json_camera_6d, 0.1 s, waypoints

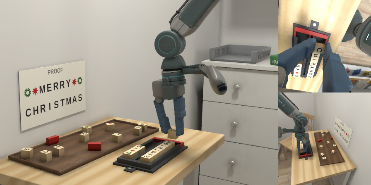R 110 110 1165, 10 99 14, 87 -2 -49, 24. Camera 394, 1 -98 -20
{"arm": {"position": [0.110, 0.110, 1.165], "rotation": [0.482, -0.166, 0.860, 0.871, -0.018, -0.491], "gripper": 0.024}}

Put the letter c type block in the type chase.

{"arm": {"position": [0.109, 0.113, 1.166], "rotation": [0.483, -0.166, 0.860, 0.870, -0.017, -0.493], "gripper": 0.015}}
